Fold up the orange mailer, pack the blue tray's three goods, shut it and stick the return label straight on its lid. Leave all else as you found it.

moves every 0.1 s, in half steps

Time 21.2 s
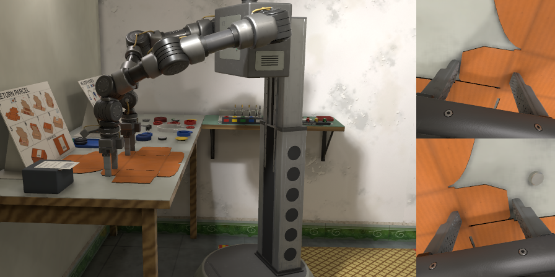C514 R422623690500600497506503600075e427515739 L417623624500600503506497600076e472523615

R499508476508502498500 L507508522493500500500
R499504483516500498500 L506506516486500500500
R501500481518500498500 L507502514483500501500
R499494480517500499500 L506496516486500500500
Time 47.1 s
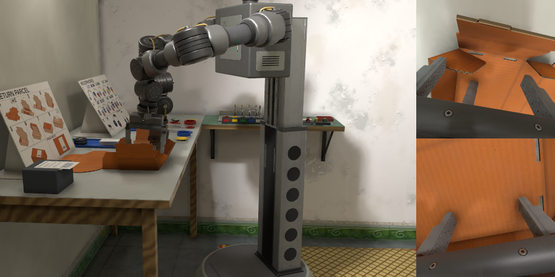C514 R448622664482598501505500600091e444521708 L444604631490599511401489506110e491515579

L440512500501498517500
L443522498501498517500
L453510495500500507500
L461484491500500493500
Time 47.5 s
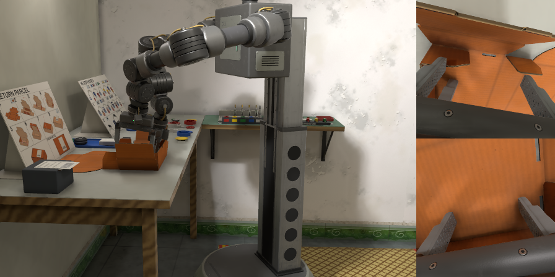C514 R448622664483598501505500600091e444521708 L435605631485598511401484505109e488515582

L452472489499500483500
R502532501 L437484497498500477500e428464601
L435506500499500476500e425480626
L442520500500500478500e431496639
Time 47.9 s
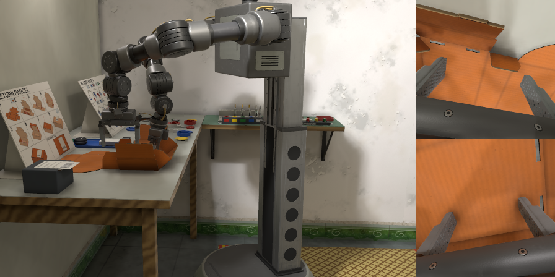C514 R448622664483599501505500600091e444521708 L423602631502599511400501505109e477510597

L458530498499500480500e442514651
L476536496499500483500e455526646
L493542496498498484500e474544636
L499546494499498487500e488560622
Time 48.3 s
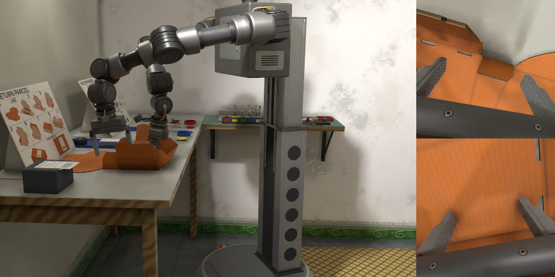C514 R448622664483599501505500600091e444521708 L418609631514598510401514504109e469514622

L507538497499500490500e495548586
R502532501 L521522497500502493500
L533508493499500494500
L533492493
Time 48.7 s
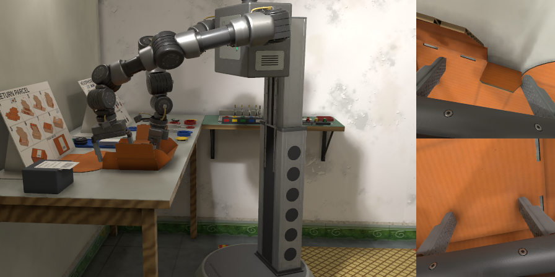C514 R448622664483599501505500600091e444521708 L421612631519598509402518505110e468519629

L532480495
L536478493
L541480493501500498500
L548484493
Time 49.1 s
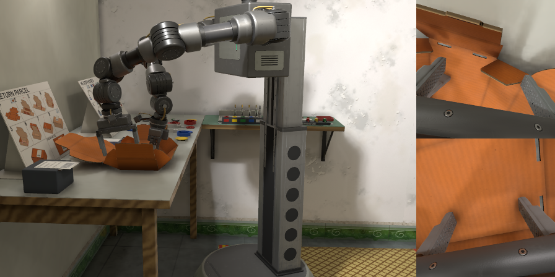C514 R448622664483599501505500600091e444521708 L426606631517598509401516505110e470511615

L552488494
L552496494501500496500
L551502496
L551508496
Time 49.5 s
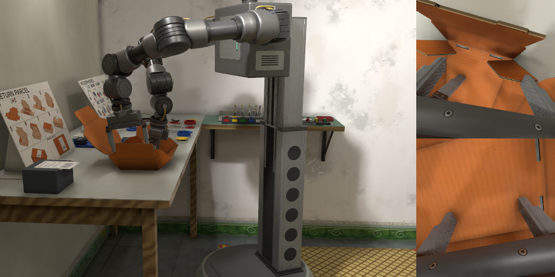C514 R448622664483599501505500600091e444521708 L433603631516598509401515505110e474507602

L549516495
L546522492
L543526493
L536528493
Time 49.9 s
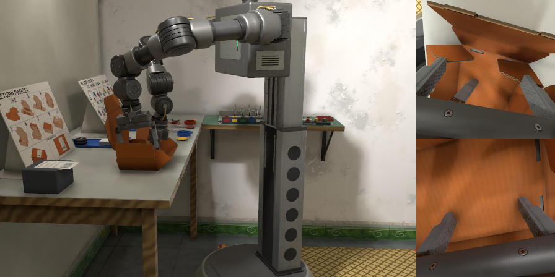C514 R448622664483598501505500600091e444521708 L442604631516598510401515505109e478508595

L526524493
L514520493
hold
hold
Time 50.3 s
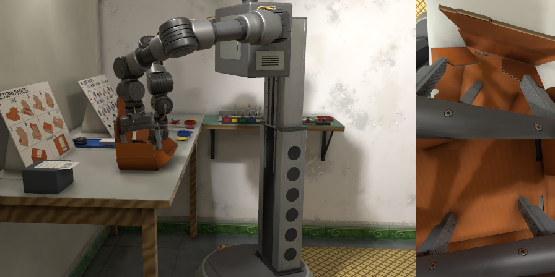C514 R448622664483598501505500600091e444521708 L444605631516598510401516505108e480509593

R502496501502500504460 L503518495
R502460501501502510460 L501520496
R502424501497502515460
R506412506497500515460
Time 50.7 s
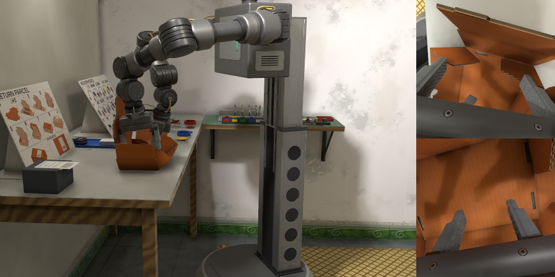C514 R449614664477597500505501600060e443516708 L444605631516598510401515506107e480509593

R515420520497500515460e488424499
R529434536497500515460e493418496
R540450551497500515469e506422487
R544468563498500513500e506448487
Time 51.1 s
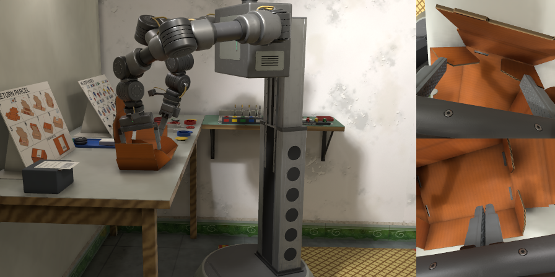C514 R455598673465594497505505600000e443500705 L444605631516598510401515505108e480509593

R533498573498500513500e507478490
R517526572498500513500e503508492
R505536547499500509500
R498536518
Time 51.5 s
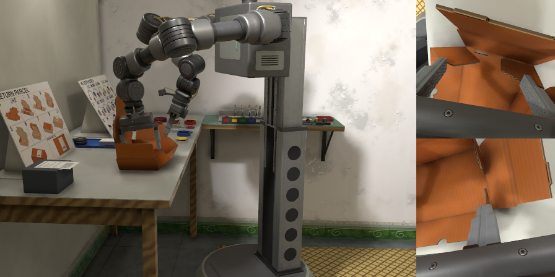C514 R459602685458591495504508600000e446499701 L444605631516598510401515505107e479509593

R483526501
R467518495 L506522494
R457520495
R457526495 L503520495498498492490
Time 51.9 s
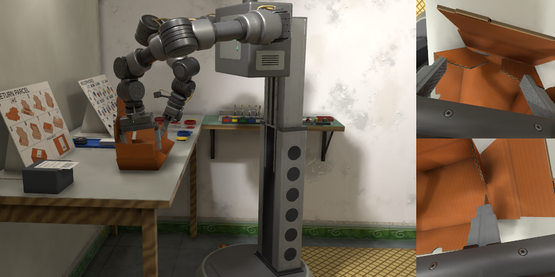C514 R452604684457590495504507600000e444501705 L444605631516598510401515505108e479509593

R460532495 L497520493
R466536494 L493520493499500490481
R482530495 L493520493499500494500
L496522492499498502491
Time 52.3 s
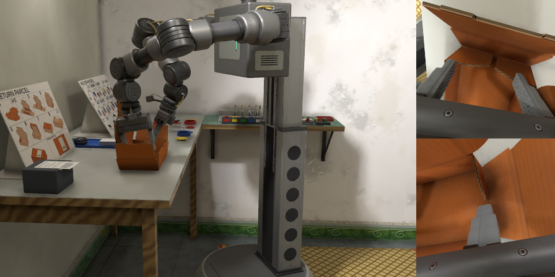C514 R446608684457590495504507600000e440503709 L441606631516598510401516506078e478509595

R506510494501500498500 L496526492499498509500
L497526493499498512493
L493528496501498517500
L497528498499498519500
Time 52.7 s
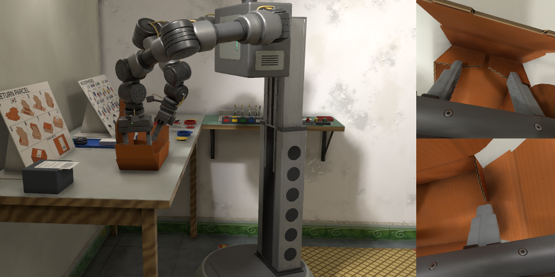C514 R446608684457590496504507600000e440504709 L440607631503599511400503505067e481510590

R504508498 L497526498501498513500
R501508498 L501526498501500503500e489508517
hold
hold
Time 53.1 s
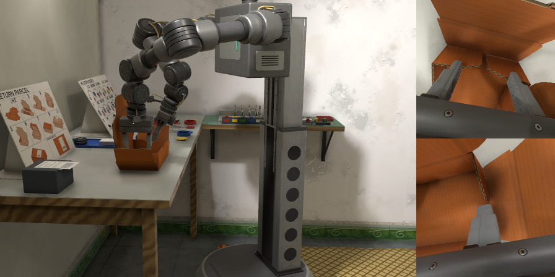C514 R446608684457590496504507600000e440504709 L439607631499599511400499505068e483509588

hold
R502458494498500496512
R501414498492500494500e473416540
R498398521481498492500
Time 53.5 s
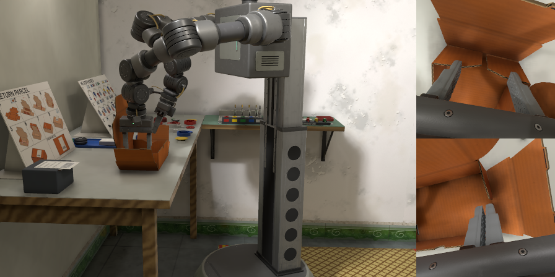C514 R446597685459591492504511599010e439496711 L439607631499599511400499505068e483509588

R499416552473498489500 L504528498
R497450587467498488500 L504530498
R499484605466498487500
R504508599470496487500e438548736 L507530497
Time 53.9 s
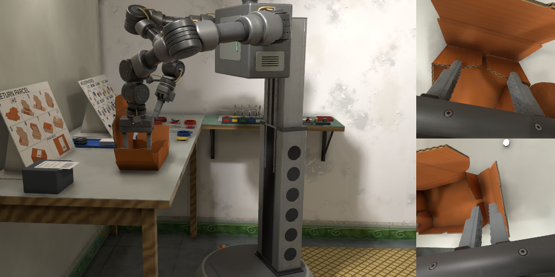C514 R446588700465590473504530595012e427489738 L439608631499599511400499505068e483510588

R506518581475498488500e466574752
R505528561477498492500e500602765
R499556523480498494500e530642739
R488576482483500496500e546646668
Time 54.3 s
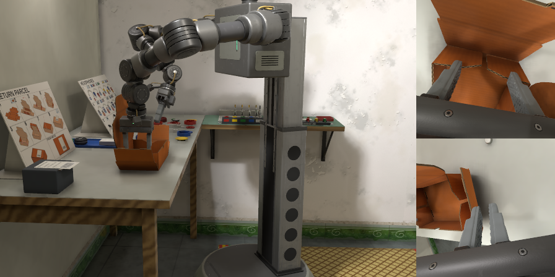C514 R447594713472586458505545589012e424507780 L439608631499599511400499505067e483510588

R483544438491506506500 L504530498
R486490413497510515526
R495472417498508518500
R499486444497508515500
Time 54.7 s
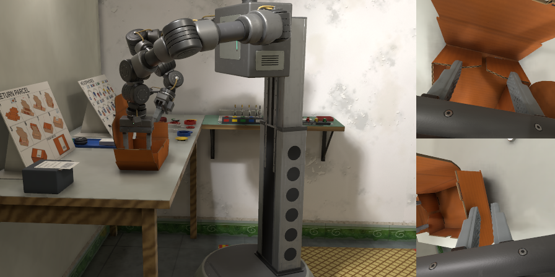C514 R444596699462581455506550586024e423512768 L439608631498599511400498505067e483509588

R500500468495508511500
R499500476495508511500e501516460
R502502475495508511500e506512444 L507530497
R505502467495508511500e510502420 L506530494499500497500
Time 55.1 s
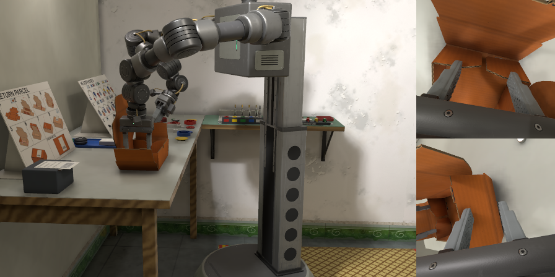C514 R443597696453576454506554584038e424514753 L439608631498599511400498505067e483510588

R510506471498508511500e520490388
R509508475498508511500e540476344
R502504472495506511506e550472353
R496512466492504509500e518490445
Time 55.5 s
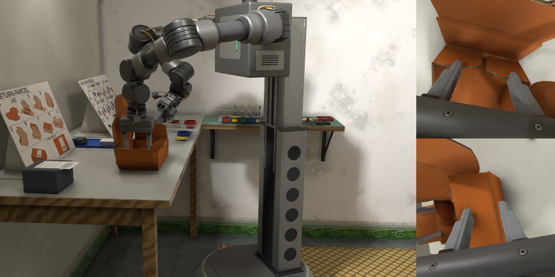C514 R443598690446570453505558581038e432510724 L439608631498599511400498505067e483510588

R497522462489502505500e489494524
R496532466492502502500e489480524
R495536475506500502500e491500521
R496536478526500498500e499522516
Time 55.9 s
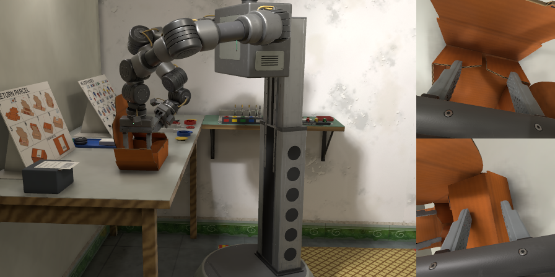C514 R441603685444568451505561579044e431511726 L439608631498599510400498505067e483510588

R493528478545500497500e508514488
R486512478553502497500
R488502485537502498500
R494502494
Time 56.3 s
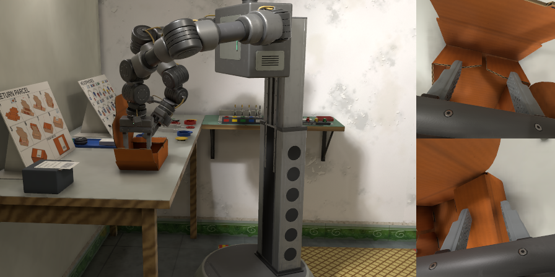C514 R439606682446580474506535594044e435511718 L439608631498599511400498505067e483510588

hold
hold
hold
hold
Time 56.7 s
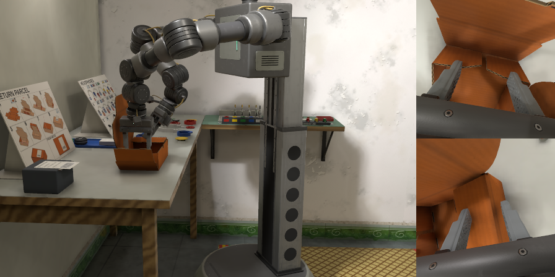C514 R439606682446580474506535594044e435510718 L439608631498599511400498505067e483510588

R495510489520500499500
R492516483536500497495
R494524484543500497500
R497530493540500498486
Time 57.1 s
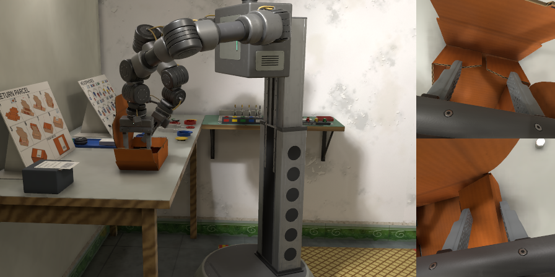C514 R438608681446584494507512599035e439510711 L439608631498599511400498505067e483510588

R501532498530500498500
R500536493518498498492
R501538496509498497500
R500538493504500498495
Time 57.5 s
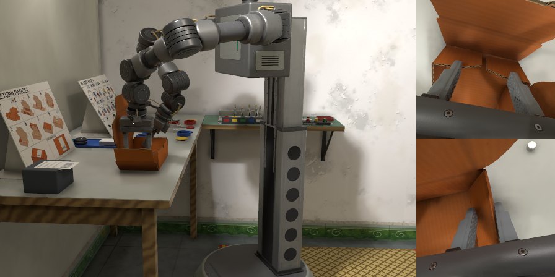C514 R438612682447585505506499600026e444513706 L439608631498599510400498505067e483510588

R499538497501500498500 L508530496
R500540500501498498490
R499530509501498503490
R497522512500500507490
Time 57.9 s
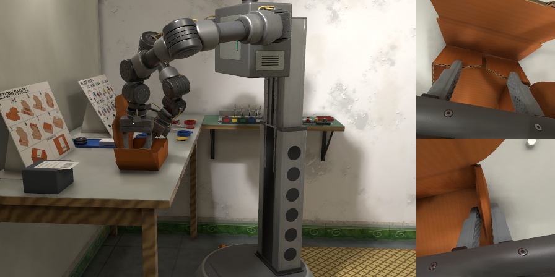C514 R438616683446584505506498600016e445517706 L439608631498599510400498505067e483510588

R495514511503500507500 L508530496
hold
R496510507 L508530496
R496510507503500499497
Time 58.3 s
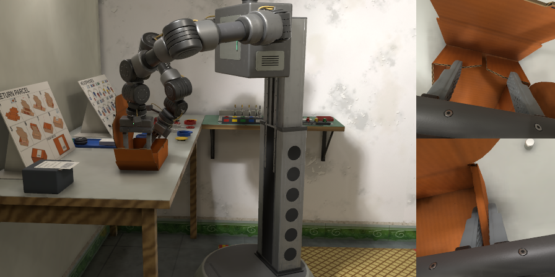C514 R438616684443582505506498600009e445518705 L439608631498599511400498505067e483510588

hold
hold
R494516506
R494526506
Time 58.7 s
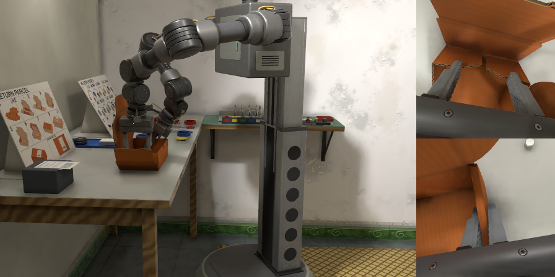C514 R438617684443582504506498600009e445518706 L439608631498599511400498505067e483510588

R494536506
R496540507503502499503
R496544507503502499497 L507530497
R497546505
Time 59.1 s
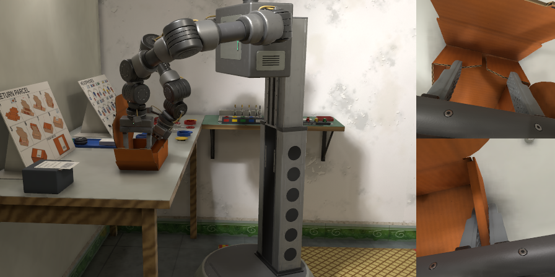C514 R439619684445584504506499600009e445520707 L439608631498599511400498505067e482510588

R491540503502500504497
R489540505504500505497 L505530496
hold
L505530496
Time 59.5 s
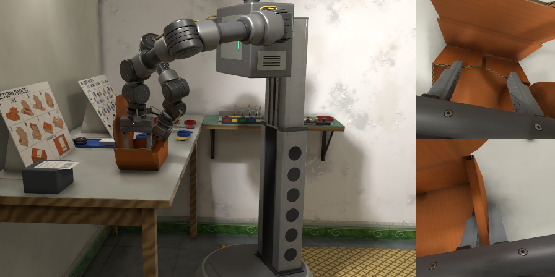C514 R439619684447585504506499600009e444520709 L439608631499599510400498505067e482510589

hold
hold
hold
hold
R488528504501500510500 L507496497499500497460
